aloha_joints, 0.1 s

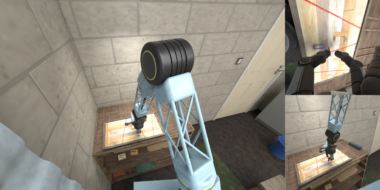R joints -25 30 -1 130 -86 3 98, 597 215 95, 34 7 -94, 92 18 35, 13, tips 0 -19 176, 30 125 157, 0 17 178, -30 125 157. Torso joints 570. Base. Camera 27 199 885, 79 -4 -61, -5 -100 0
[-0.430, 0.518, -0.021, 2.273, -1.508, 0.057, 1.712, 0.08, 0.000, -0.019, 0.176, 0.030, 0.125, 0.157, 0.000, 0.017, 0.178, -0.030, 0.125, 0.157, 0.570, 0.000, 0.000, 0.000]

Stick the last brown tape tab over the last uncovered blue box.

[-0.460, 0.521, -0.049, 2.277, -1.603, 0.047, 1.818, 0.08, 0.000, -0.020, 0.176, 0.030, 0.124, 0.158, 0.000, 0.017, 0.179, -0.030, 0.125, 0.157, 0.570, 0.000, 0.000, 0.000]
